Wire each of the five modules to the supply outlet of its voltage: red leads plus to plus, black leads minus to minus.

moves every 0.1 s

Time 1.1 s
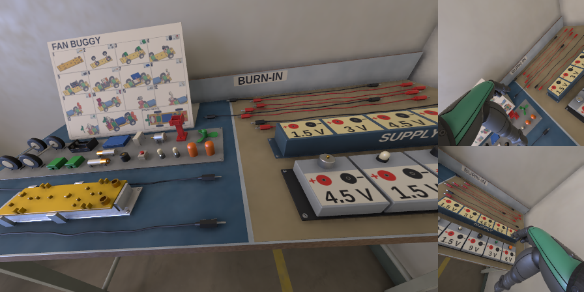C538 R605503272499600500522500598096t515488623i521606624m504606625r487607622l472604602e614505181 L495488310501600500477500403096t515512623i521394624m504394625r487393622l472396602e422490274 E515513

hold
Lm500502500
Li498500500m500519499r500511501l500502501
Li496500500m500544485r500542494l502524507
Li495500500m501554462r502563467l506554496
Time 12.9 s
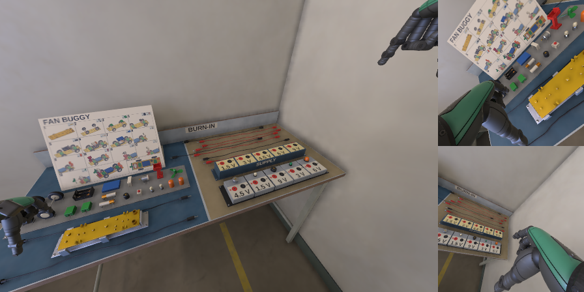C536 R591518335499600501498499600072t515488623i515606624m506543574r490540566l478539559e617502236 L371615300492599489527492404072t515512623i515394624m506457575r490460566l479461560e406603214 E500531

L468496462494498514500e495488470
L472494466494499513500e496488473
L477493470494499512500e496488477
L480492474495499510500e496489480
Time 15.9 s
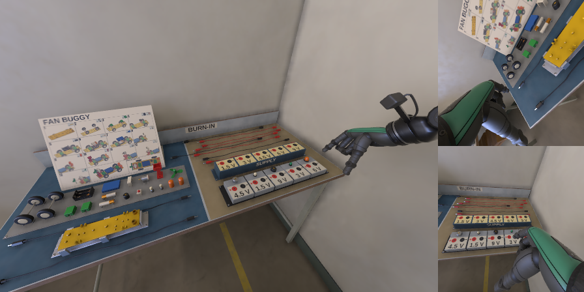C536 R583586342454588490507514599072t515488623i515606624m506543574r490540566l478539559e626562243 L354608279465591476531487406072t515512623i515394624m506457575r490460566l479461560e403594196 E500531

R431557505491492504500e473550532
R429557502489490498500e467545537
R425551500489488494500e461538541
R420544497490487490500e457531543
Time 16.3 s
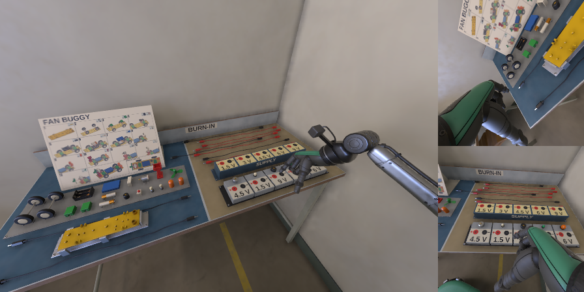C536 R554608342457586471493529596072t515488623i515606624m506543574r490540566l478539559e613580257 L354608279465590476531487406072t515512623i515394624m506457575r490460566l479461560e403594196 E500531

R418533494493486487500e453523543
R418523491497484485500
R420514489500484484500
R424507487503484483500
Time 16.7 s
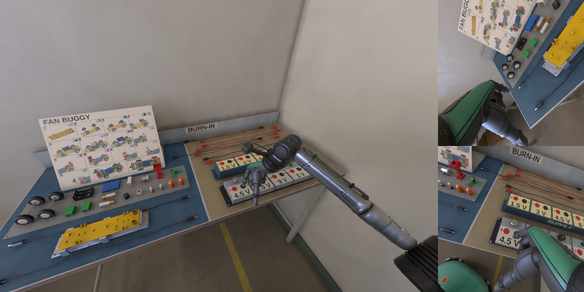C536 R522619337483590459480537591072t515488623i515606624m506543574r490540566l478539559e593587274 L354609279465590476531487406072t515512623i515394624m506457575r490460566l479461560e404594196 E500531

R431500486506485482500
R437495486509486482500
R444491486512488483500
R451488486513489484500
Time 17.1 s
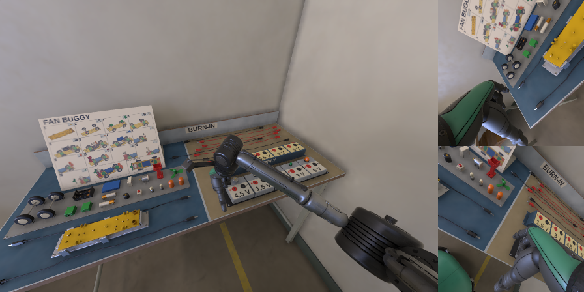C536 R499618332510594467472534590072t515488623i515606624m506543574r490540566l478539559e572585286 L354609279465590476531487406072t515512623i515394624m506457575r490460566l479461560e404594196 E500531

R458487486513490485500
R464486488513492487500
R469487489513493489500e470485511
R475488491512494491500
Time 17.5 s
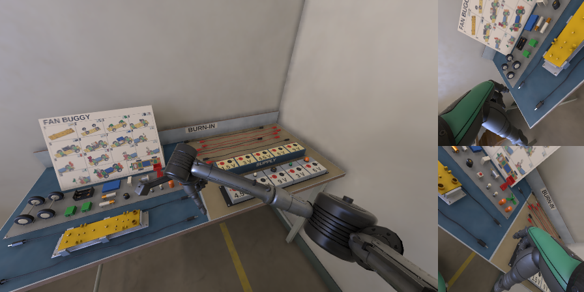C536 R482612327534594491465521591072t515488623i515606624m506543574r490540566l478539559e557580291 L354609279465591476531487406072t515512623i515394624m506457575r490460566l479461560e404594196 E500531

R481490492510495493500
R486491494507497495500
R491494495505498497500
R495497497
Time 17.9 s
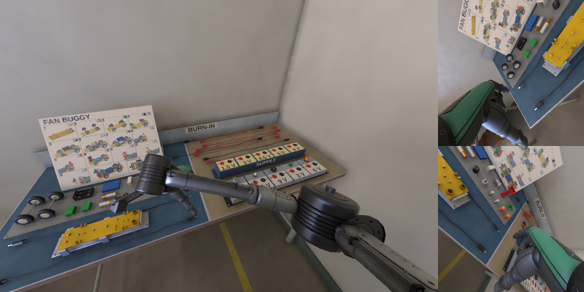C536 R477609325541591503462514591072t515488623i515606624m506543574r490540566l478539559e550577293 L354609279465591476531487406072t515512623i515394624m506457575r490460566l479461560e404594196 E500531

hold
R500499500500500500500
hold
hold
R504498500500501500500t500504501i500496501 L504498503500502500500t500496501i500504501
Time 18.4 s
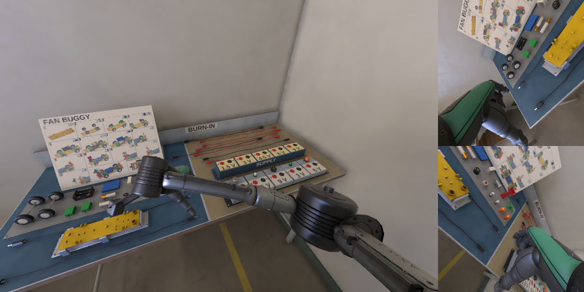C536 R476608325542591505462513591072t515488623i515606624m506543574r490540566l478539559e550577293 L354609279465591476531487406072t515512623i515394624m506457575r490460566l479461560e404594196 E500531

R508496499500503500500t500510502i500491502 L508495507500503500500t500490502i500509502
R512494499500504500500t500512501i500488501e508496503 L511493510500503500500t500488501i500512501
R514493498500503500500t500511499i500487495e511492505 L513493511500503500500t500489499i500513495
R517490498500503500500t500509495i500489492e515488507 L517491514500503500500t500491495i500511492
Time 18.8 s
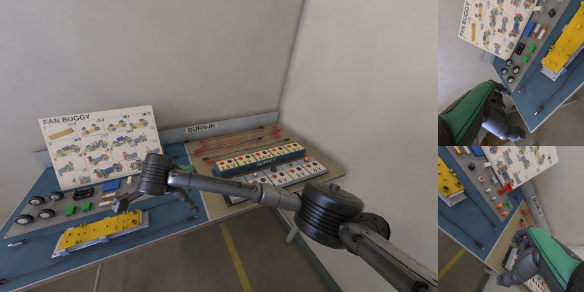C536 R480606324542591503465513593051t515501624i515590624m506543574r490540566l478539559e553575294 L358606283464590477528487405051t515499624i515410624m506457575r490460566l479461560e402594198 E500531

R520488498500504500500t500510489i500489485e518485507 L520489518500504500500t499490489i500511485
R521488497500504499500t501512484i501489487e519483507 L521488519500504500500t501488484i501511487
R521488497500504499500t500510487i501490492e518482506 L521488519500504500500t501490487i501510492
R520489497499505500500t500512492i501490497e517482505 L519489517500504499500t501488492i501510497
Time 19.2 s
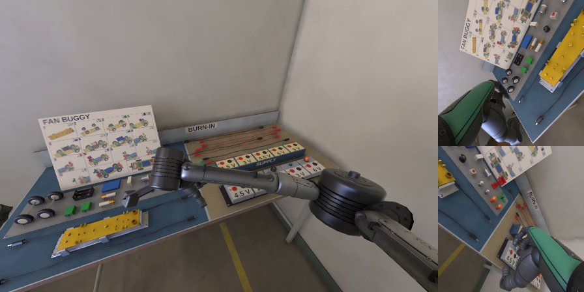C536 R488602323543590501470513595029t516516609i516575608m506543574r490540566l478539559e560569297 L366602290463590479522487403029t516484609i516425608m506457575r490460566l479461560e397592203 E500531

R518490498499505500500t501510497i501494499e515483504 L517490515500504499500t501490497i501506499
R511494498i501495500e509489503 L511494509500503500500i501505500
Rt500499500i500498499 Lt500499500i500502499
Rt500506498i502489496m500500498r500500498l501500498 L500500500t500494498i502510496m500500497r500499498l500500498
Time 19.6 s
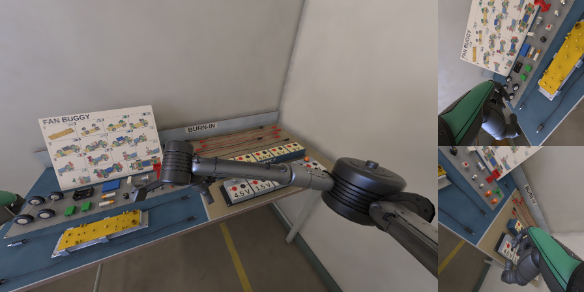C536 R493599322542591499474513596016t517525606i517568608m506543574r490540566l478539559e564564298 L370599294462590480519487403016t517475606i517432608m506457575r490460566l479461560e394591207 E500531

Rt500499500i500498500m500500501r500500499l501500500 Lt500502500i500502500m500500499r500499500l500501500
Rt501502501m500500501 Lt500499500m500500501r500500501l500500501
Rt500504500i500497500m500501500 Lt501492498i501506498m500500499r500500499l500500499
Rt500500501i500501501m500501500r500500501 Lt500498501i500500501m500500501r499500500l500499500 B500500503
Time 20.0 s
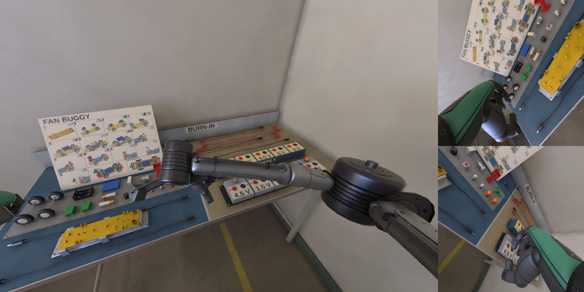C536 R493599322543590499474513596011t517528606i518564607m506543574r490540565l479539559e564564298 L370599294462590480518487403010t517471605i518437606m506457573r490460566l479461559e395591207 E500531

Rt500500501 Li499497501l500500501 B500501511
Rt500499500m500500501 Li499495502r500500501l500500501 B499503524
B499505537
B499506550
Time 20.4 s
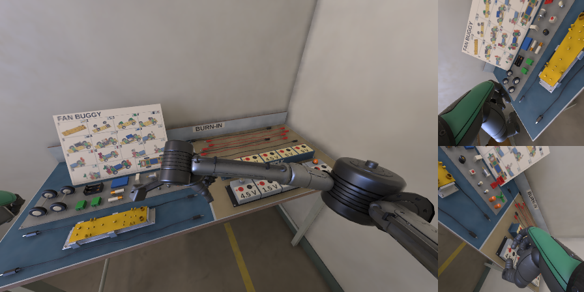C536 R493599322542591499474513596012t517528607i518565608m506544574r490540566l479539559e562564298 L370599294462590480519487403011t517472606i517434608m506457574r490460566l479461560e394591205 E500531

B499507560
B499508568
B499508574
B499508580
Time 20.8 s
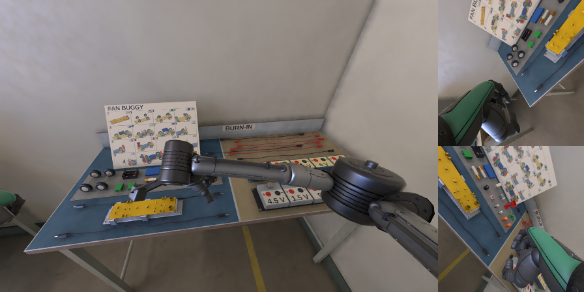C536 R493599322543590499474513596012t517528606i518566608m506544574r490540566l479539559e564564298 L370599294462590480519487403012t517472607i518434608m506457574r490460566l479461560e394591206 E500531

B498509582
B498510582
B498509579
B499508575
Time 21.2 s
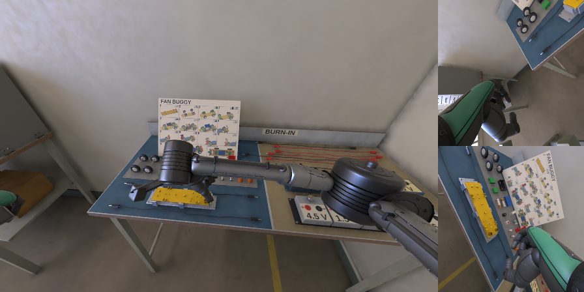C536 R493599322543590499474513596012t517528606i518566608m506544574r490540566l479539559e564564298 L370599294462591481518487403012t517472607i518434608m506457574r490460566l479461560e395591207 E500531

B499507568
B499507560
B499506549
B499504537
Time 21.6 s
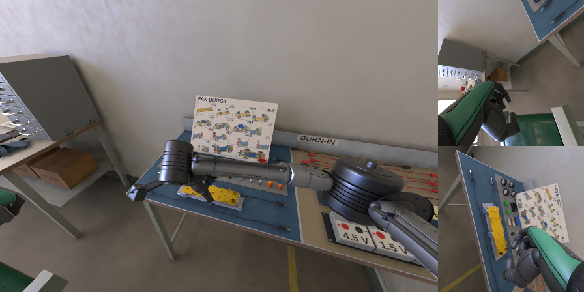C536 R493599322543590499474513596012t517528606i518566608m506544574r490540566l479539559e564564298 L370599294462591481518487403012t517472607i518434608m506457574r490460566l479461560e395591207 E500531

B500503524
B500501512
hold
R501500501
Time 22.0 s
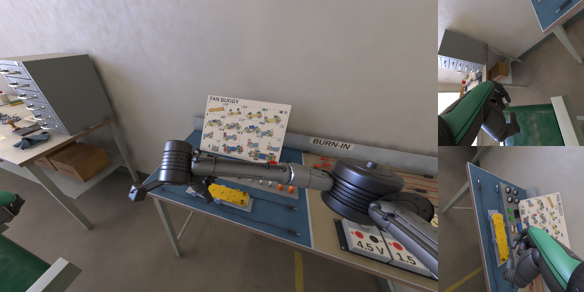C536 R493599322543590499474513596012t517528606i518566608m506544574r490540566l479539559e564564298 L370599294462591481518487403012t517472607i518434608m506457574r490460566l479461560e395591206 E500531

hold
hold
hold
R508503499500504500500e506496500 L508503507500504500500
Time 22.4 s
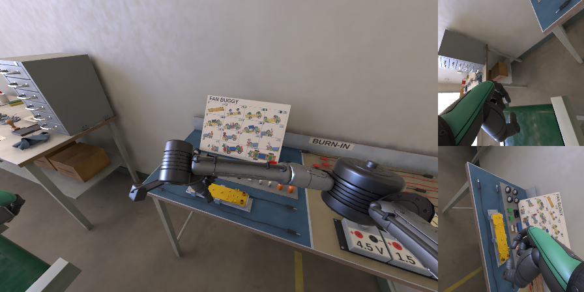C536 R493599322543590499474513596012t517528606i518566608m506544574r490540566l479539559e564564298 L370599294462590480518487403012t517472607i518434608m506457574r490460566l479461560e395591207 E500531

R517506498500507500500e513491501 L517505515500507500500
R525507497500508500500e520488500 L524507521500508500500
R528508496500508500500e523488499 L528508524500508500500
R533508495500508500500e528484497 L533509529500508500500
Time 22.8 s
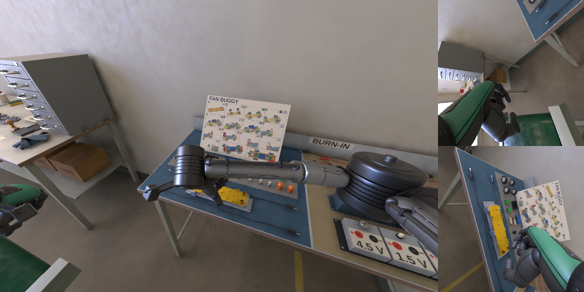C536 R502602321542591495484513598012t517528606i518566608m506544574r490540566l479539559e571560298 L379602302460590484509486401012t517472607i518434608m506457574r490460566l479461560e392590211 E500531

R538509495500508500500e532481495 L537509534501508500500
R541508495500508500500e534478492 L540508537501508500500
R543508494499509500500e534478490 L542507538500508499500
R543506494499509500500e533485487 L543507538500508499500
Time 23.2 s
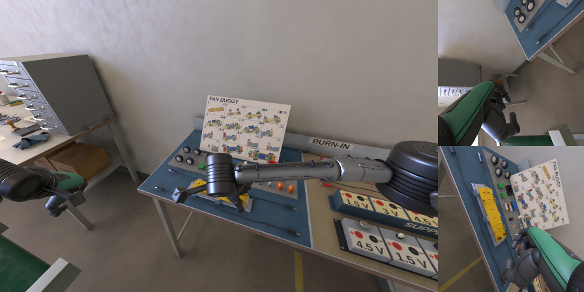C536 R518606319541591490496513599012t517528606i518566608m506544574r490540566l479539559e585552295 L394606317458590488497486401012t517472607i518434608m506457574r490460566l479461560e387586224 E500531

R543507494500508500500e535495483 L543508538501508499500
R543507495500507500500 L543508539501508499500
R543510494500508499500 L543509539501508499500
R542513494499508499500 L544512539501508500500
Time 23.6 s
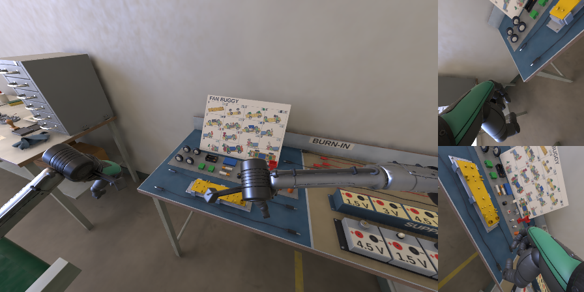C536 R533608317540591486505513599012t517528606i518566608m506544574r490540566l479539559e600551287 L409609331458590492488486402012t517472607i518434608m506457574r490460566l479461560e390587242 E500531

R541517494500508500500 L543517538501508500500
R540522495500508500500 L541522536501509499500
R537526495500509500500e521504477 L538526533501509499500
R532529495500509499500e516504482 L533529529501509499500
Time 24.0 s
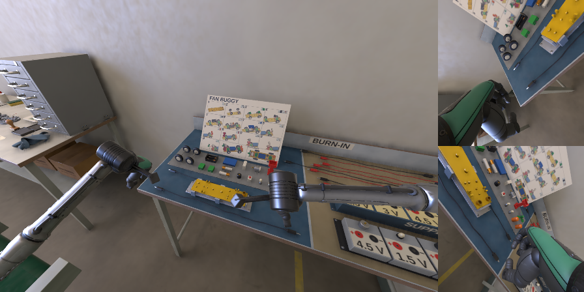C536 R551618315537591481518513597012t517528606i518566608m506544574r490540566l479539559e610553277 L427618348457590497476486404012t517472607i518434608m506457574r490460566l479461560e401593256 E500531

R526530496500508499500 L528531524501509500500
R519530497500507500500 L520530517501508500500
R513526498500506500500 L513526511501506499500
R507522499 L507523506
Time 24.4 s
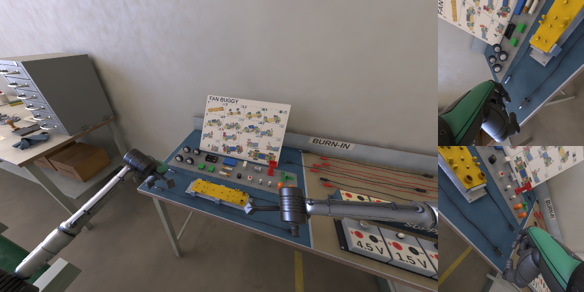C536 R560630314535591477528513595012t517528606i518566608m506544574r490540566l479539559e613556273 L435629356457590502466486407012t517472607i518434608m506457574r490460566l479461560e408596260 E500531

R503518499 L504519503
R501511499 L502511501
R500504500 L501505500
hold
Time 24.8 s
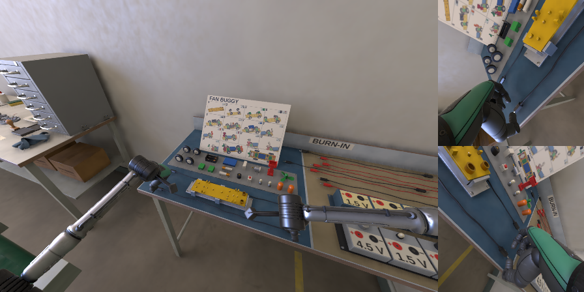C536 R561635314535591477529513595012t517528606i518566608m506544574r490540566l479539559e613558273 L436635357458591503465487407012t517472607i518434608m506457574r490460566l479461560e409597259 E500531

hold
hold
R500507501 L498506500
R500513502 L497512501
R500516501 L498515500
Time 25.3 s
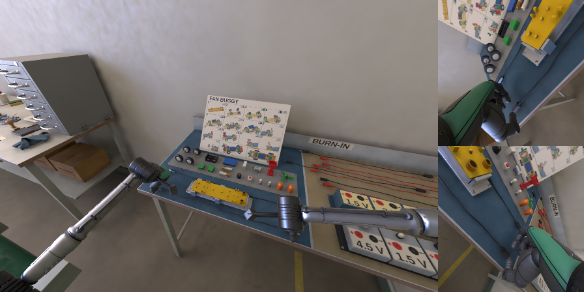C536 R561637314535591476529513595012t517528606i518566608m506544574r490540566l479539559e612559273 L436637357458591503465487407012t517472607i518434608m506457574r490460566l479461560e409597259 E500531

R500513501 L500513500
R500509500 L501510499
R499505501 L502506499
R499504500
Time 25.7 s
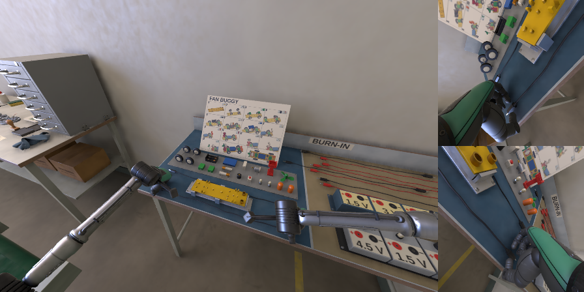C536 R561641315535591477529513595011t517528606i518565607m506544574r490540566l479539559e611561274 L436640358458591504466488407011t517472607i517434607m506457574r490460566l479461560e410598259 E500531

hold
Ri499502501
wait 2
R499502500499499500500i499503502 L502503499
R499501500e499497502 L502502499i499499502
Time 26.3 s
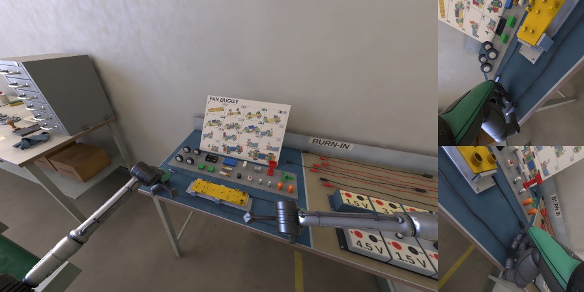C536 R561641315536591478529512595012t517528606i518565607m506544574r490540566l479539559e611561274 L436640358458591504466488407012t517472607i517434607m506457574r490460566l479461560e410598259 E500531

hold
Ri499503502 L502502499
hold
Li500499501
Rt500502500i500499501 Lt500497500i500503500
Rt500505500i500496500 Lt501495500i501505500
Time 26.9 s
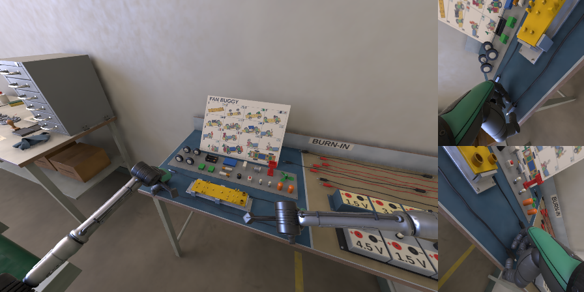C536 R561641315536591477529512595012t517528606i517566607m506544574r490540566l479539559e611560275 L436640358458591504466488407012t517472607i517434608m506457574r490460566l479461560e410598259 E500531

R499501500i500495500 L501502499i501506500
Lt500497500i501506500
Rt500502500i500495500 Li501506500
R499501499 Lt500499500i501506500
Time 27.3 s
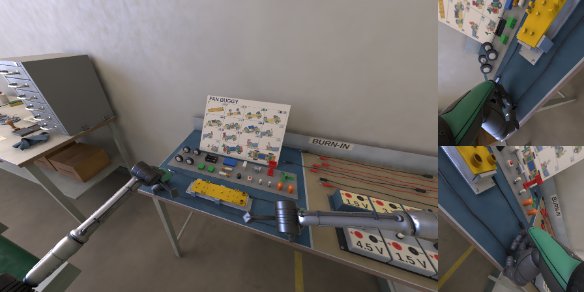C536 R561641315536591477529512595005t517533606i518562608m506544574r490540566l479539559e611560274 L436640358458591503466488407003t518467607i518440609m506457574r490460566l479461560e410598258 E500531

Rt500502500i500495500 Lt500503499i501506499
Rt500502500i500495500 Li501506499
Rt501502500i501495500 Lt500499499i500502498
Rt500498500i500499500 Lt500494498i500503497m500500497r500500498l500500498
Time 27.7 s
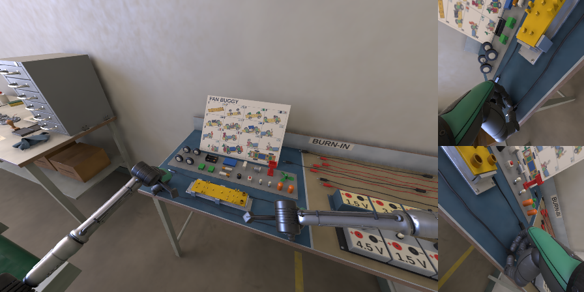C536 R561641315536591477529512595002t517534607i518559608m506544574r490540566l479539559e611560274 L436641357458591503465487407003t517469606i519445608m506457574r490460566l479461560e410598258 E500531

Rt501501498i501497498m500500499r500500499l500500499 Lt501491497i501505496r500500497l501500497
Rt501505497i501494496m500500497r500500497l500500497 Lm500500497r500500497
Rt501504498i501496497 Li502507496m500500497r500500497l501499497
Ri501495498m500500497r500500497l500500497 L500501501m500500497r500500497
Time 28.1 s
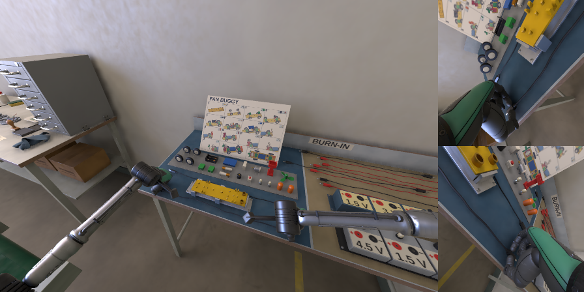C536 R561641315536591477529513595002t518534606i519558607m506544572r490540564l479539557e611560275 L436641357458591503465487407001t518467606i519443607m506457570r490460562l479460556e410598259 E500531

Rt501505498m500500497r500500497 Li501507496m500500497r500500497l500500498
Rt501506498i501494498m500500497r500500497l500501498 Lm500500497r500500497l500500498
R500500500500500499500t501507497m500500497r500500497l500501498 L501500500500500501500
R499501500498499493500t501508497i501493497m500500497l500501498 L501501500503501507500m500500497r500499497l500499498
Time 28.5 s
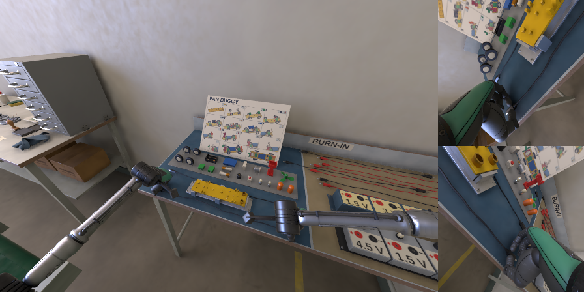C536 R561641315536590477529513595001t518534606i519557608m506544568r490540560l479540554e611560275 L436640357458590503465487407001t518467607i519444607m506457567r490460559l479460553e410598259 E500531

R499501500496498487500t501508496m500500497r500501498l500501498 L501501500506502513500
R498502501496498483500 L502501500509502516500t500494496i501506497m500499497l500499498
R499502501497498481500m500500497r499501498l500501498 L502501500510502516500i501507497r499499499
R499502500498498480500 L502502500511502516500l500499499
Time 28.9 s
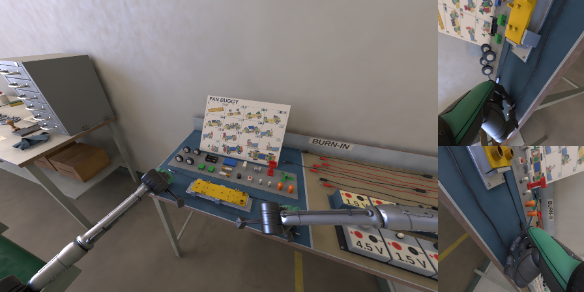C536 R561641315552582475529511595001t517534606i519557607m506544565r491541558l478541552e603563282 L436640358443581512466489407002t517466606i519443607m506456564r490459557l478459551e411599258 E500531

R499503500499498480500e470509520 L502502499512502516500m500499499r500499499
R499503500500499480500m500501499r500501499 L502502499513501515500r500498499
R499503500501499481500e464497523 L502502499513501513500
R500502500501500487500e472492519 L502501500509501509500
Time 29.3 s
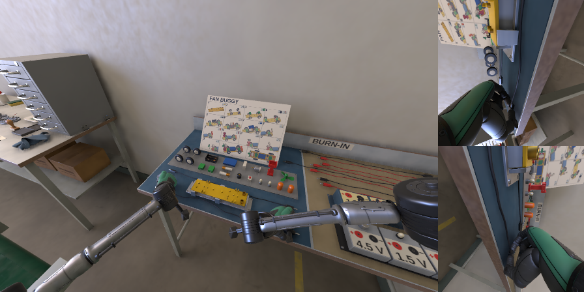C536 R561640315574563476529502596002t517534606i519557607m506545563r490542556l478542551e590565290 L436640358426562526465498406002t517466606i518443608m506455562r490457556l478458551e412601255 E500531

Rr500502499 L501501500
hold
hold
hold
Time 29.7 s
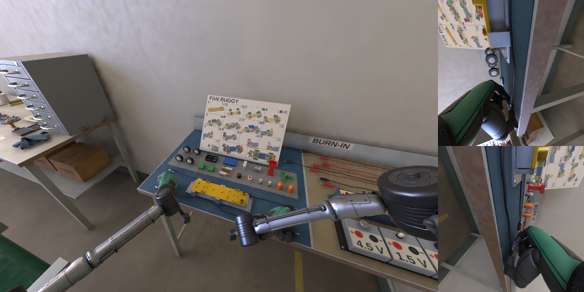C536 R561640315577559477529500596002t517534606i519557607m506545563r490543556l478542551e587564292 L436640358424559529465500406002t517466606i518443608m506455562r490457556l478458551e412602255 E500531

R501500501 L500499500
R500498501t502514493i502488494m500500501r500499501 L500497500t502489494i503513492m500501501r500501501l501501501
R500494501t502517490i503485491l501500501e498493503 L501494500t503484491i504518488
R499490501t502518490i503484490m500500501e497488504 L501490500t502488493i503514491
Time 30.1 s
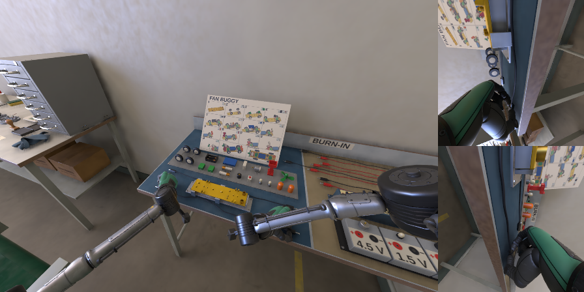C536 R561639315577559476529500596001t517535606i518557608m506545563r490543556l478542551e587562292 L436639357424559528465500406001t518466606i518443608m506456563r490458557l479459552e412602254 E500531

R497486501t502515492i503486492e496485505 L502486499t501492495i502510494m500499499r500499499l500499499
R496485501t502511494i502490494m500500499r500501499l500500499e497485505 L502484499
R498489500e497489504 L502489499
R499495500 L501495500t501489494i503512492
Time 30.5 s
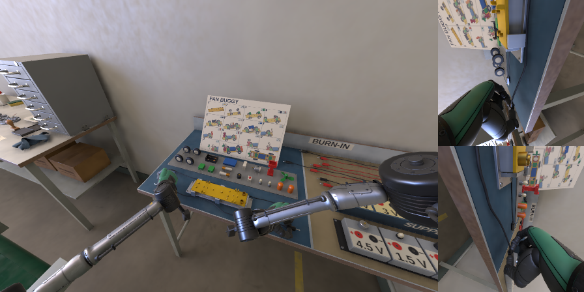C536 R560635315577559477529500596001t518535606i520557608m506545563r490543556l478542551e586557294 L437634357424559529465500406002t518466606i518443608m506455562r490457556l478458551e412601255 E500531

Rt501511494 Lt501487493i503514491
Lt501485491i504516489
Lt501483489i504518487
Lt502481488i505519486
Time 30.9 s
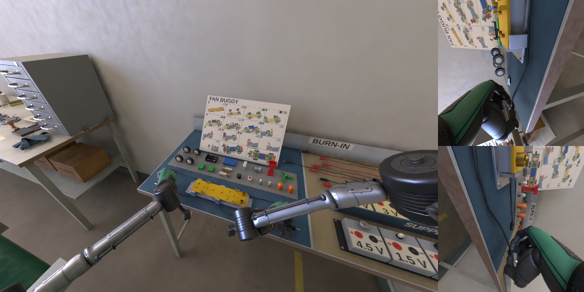C536 R560634315577559476529500596001t518535606i521557608m506545563r490543556l478542551e585557294 L437633357424559528465500406002t518466606i518443608m506455562r490457556l478458551e412601255 E500531

Lt502480487i505520485
R500499500t501512494i500489494 L501499500t502477485i505522483
R499496500t501513493i500488493 L502495499t503476483i506524481
R497491501t502514493e497491503 L504491498t503474481i506526479
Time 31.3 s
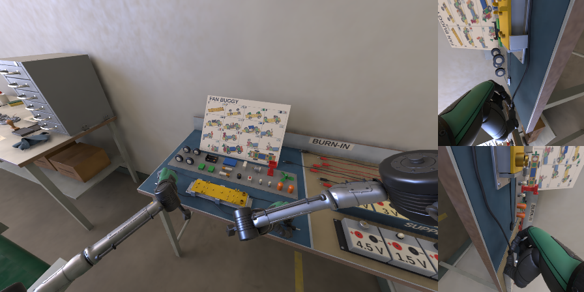C536 R560633315577559476529500596001t517535606i520557608m506545563r490543556l478542551e585557294 L438633357424559528465500406001t518466606i519443608m506455562r490457556l478458551e412601255 E500531

R495486502e495485505 L505486498500499500500
R494481503501500501500i499487492e495482505 L507482498500499499500
R494475503502501502500e500477503 L509474497501498497500t503474481
R495467504503502503500e503473501 L512467496501498496500
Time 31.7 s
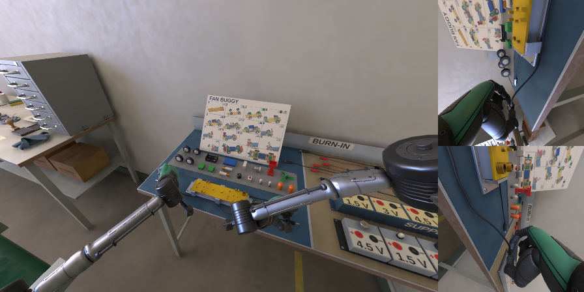C536 R558627316577560477529499596000t518535606i522557608m506545563r490543556l478542551e584549296 L440627356425560528466500406001t518465606i519443609m506455562r490457556l478458551e412601257 E500531

R500457506504502504500e509466497 L515457496501497494500
R505450507505503506500e518460491 L517451495501496492500
R510445508505503507500t503515491i500486491e518452486 L517445496502495492500
R513444508505504506500t503514491e517446481 L517444496502495492500e510498512
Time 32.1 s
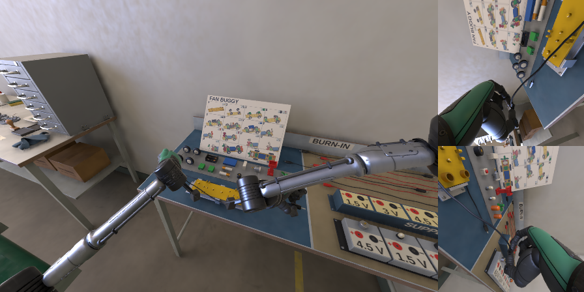C536 R559607319570568479533495594001t518535606i521557608m506545563r490543556l478542551e590533293 L447607354430567526471506404001t518465607i519443609m506455562r490457556l478458551e416600262 E500531

R514445507505504506500t503513492i501487492e519454477 L517445496502495492500e520492525
R513446507505504506500i501487492e523467474 L517447496501495492500e521490527
R512454506505503506500t502515491e521476475 L515454497501495493500
R511459506505503505500t501518489i503484490e514475477 L512459498501496493500
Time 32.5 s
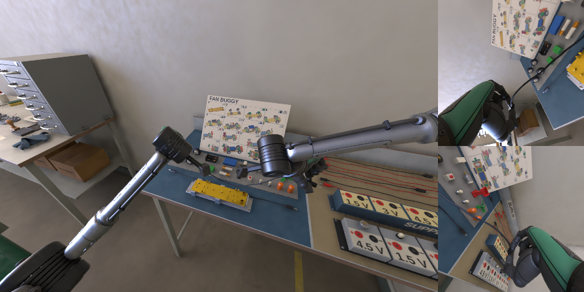C536 R564586322563575481538492592001t519535606i521557608m506545563r490543556l478542551e599518283 L454586353436574523478512403001t518465607i519443609m506455562r490457556l478458551e424596272 E500531

R509467505505503505500t501517490e511481480 L510467498501496493500
R506472504505503505500t501513492i500487492e511490484 L508472497502496493500
R504483502e508496490 L505483498501497495500
hold
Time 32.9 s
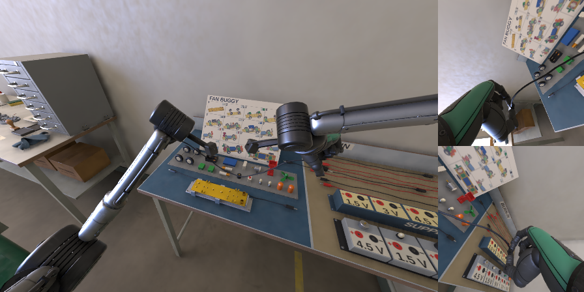C536 R566575324557580483542489590001t519535606i521557609m506545563r490543556l478542551e603512276 L457575352442579522484515402001t518465607i519443609m506455562r490457556l478458551e430593278 E500531

hold
hold
hold
hold
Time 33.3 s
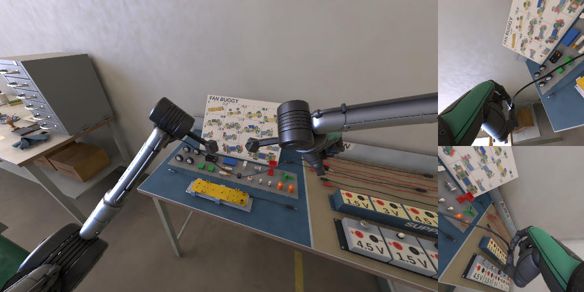C536 R566575324557580483542489590001t519535606i521557609m506545563r490543556l478542551e603512276 L458575352443579521485515402001t518465607i519443609m506455562r490457556l478458551e430592278 E500531

hold
B500498499
B498492497
B496483493
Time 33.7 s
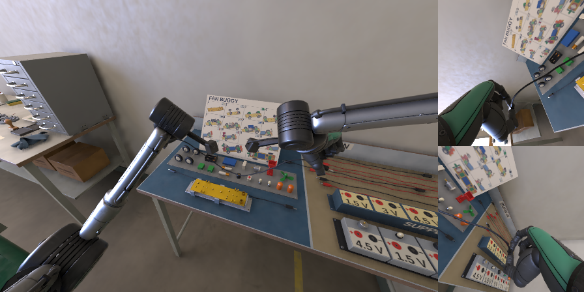C536 R567575324558580483542489590001t519535606i521557609m506545563r490543556l478542551e604512276 L458575352443579521485515402001t518465607i519443609m506455562r490457556l478458551e431592278 E500531

B494473489
B493465485
B492458483
B490453481
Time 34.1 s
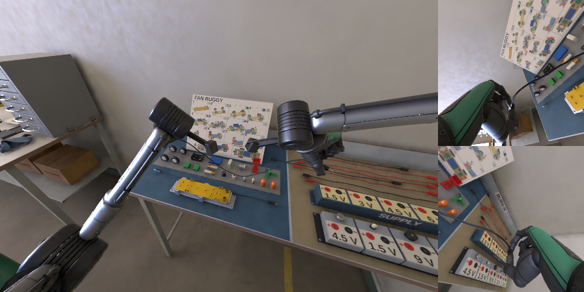C536 R566575324557580483542489590001t519535606i521557609m506545563r490543556l478542551e603512276 L458575352443579521485515402001t518465607i519443609m506455562r490457556l478458551e430593278 E500531

B489449479
B488447478
B489446477
Lt502474481i506527477 B489448478
